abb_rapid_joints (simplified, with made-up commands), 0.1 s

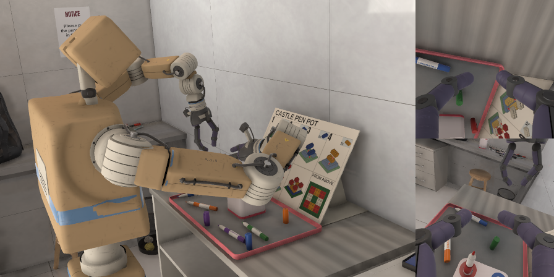R joints 72 18 -57 69 -63 33 119, 436 38 997, -19 94 -27, 95 25 20, 29, tips 0 -23 146, 0 23 147. L joints 115 33 -102 91 -84 9 -13, 481 270 956, 22 0 -98, 92 32 20, 25, tips 0 21 146, 0 -20 146. Torso joints 433. Base. Camera -198 -1173 1439, 41 87 -27, 89 -44 -7
T_ROB_R: MoveAbsJ [72.2,18.0,-56.6,69.5,-62.9,32.9,119.2], v10, fine, tool0;
T_ROB_R: g_MoveTo 29.5;
T_ROB_R: Set_thumb [0.0,-23.2,145.9];
T_ROB_R: Set_index [0.0,22.9,146.8];
T_ROB_L: MoveAbsJ [115.4,32.8,-101.7,91.4,-83.8,8.5,-13.0], v10, fine, tool0;
T_ROB_L: g_MoveTo 25.1;
T_ROB_L: Set_thumb [0.0,21.3,146.0];
T_ROB_L: Set_index [0.0,-20.4,146.5];
Set_torso [433.1];
Set_base [0.0,0.0,0.0];

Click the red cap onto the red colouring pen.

T_ROB_R: MoveAbsJ [81.5,15.0,-63.2,68.4,-64.9,29.5,112.0], v400, fine, tool0;
T_ROB_R: g_MoveTo 29.1;
T_ROB_R: Set_thumb [0.0,-23.7,146.1];
T_ROB_R: Set_index [0.0,23.0,146.8];
T_ROB_L: MoveAbsJ [115.4,32.8,-101.7,91.5,-83.8,8.5,-13.0], v10, fine, tool0;
T_ROB_L: Set_thumb [0.0,21.4,146.0];
T_ROB_L: Set_index [0.0,-20.0,146.5];
Set_base [0.0,0.1,0.0];
